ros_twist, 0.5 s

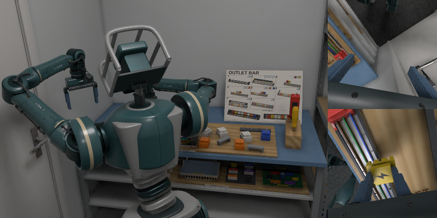R 474 -248 110, -1 0 -100, 61 -80 -1, 37. L 404 103 315, 0 0 -100, 0 100 0, 110. Base. Camera -1005 458 836, 82 -44 -38, -49 -87 -6

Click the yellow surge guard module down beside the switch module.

right_twist: {linear: {x: 0.074, y: 0.179, z: -0.040}, angular: {x: -0.01, y: -0.01, z: 0.29}}
right_gripper: {position: 0.027}
left_twist: {linear: {x: 0.000, y: 0.000, z: -0.001}, angular: {x: 0.00, y: 0.00, z: 0.00}}
left_gripper: {position: 0.110}
cmd_vel: {linear: {x: 0.000, y: 0.000}, angular: {z: 0.000}}
